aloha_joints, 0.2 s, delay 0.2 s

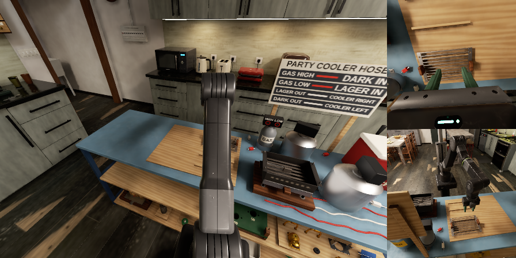R joints -12 51 55 0 75 17, 695 65 981, -1 0 -100, 9 100 0, 50. Torso joints 459. Base. Camera -82 22 1517, 79 20 -58, 25 -97 0
[-0.206, 0.885, 0.957, -0.003, 1.303, 0.301, 0.45, 0.459, 0.000, 0.000, 0.000]

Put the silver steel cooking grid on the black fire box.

[-0.288, 1.030, 0.764, 0.005, 1.344, 0.376, 0.45, 0.459, 0.000, 0.000, 0.000]
